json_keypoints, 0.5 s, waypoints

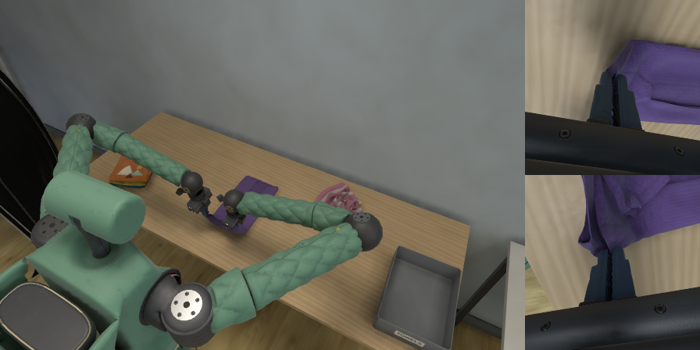R 584 -39 116, 14 12 -98, 99 -1 14, 3. L 581 116 114, 13 -10 -99, 99 0 14, 4. Base. Camera -180 -585 1332, 63 34 -70, 49 -87 1
{"right": {"points": [566.9, -53.8, 233.7, 572.1, -38.7, 114.2, 595.1, -39.1, 117.4]}, "left": {"points": [564.9, 127.4, 232.7, 592.8, 115.9, 116.0, 569.4, 115.9, 112.8]}, "base": [0.0, 0.0, 0.000]}

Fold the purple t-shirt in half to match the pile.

{"right": {"points": [567.5, -54.3, 231.0, 574.0, -39.2, 111.7, 594.1, -39.5, 114.5]}, "left": {"points": [565.1, 127.3, 230.3, 591.5, 115.8, 113.4, 571.1, 115.8, 110.6]}, "base": [0.1, 0.0, 0.000]}
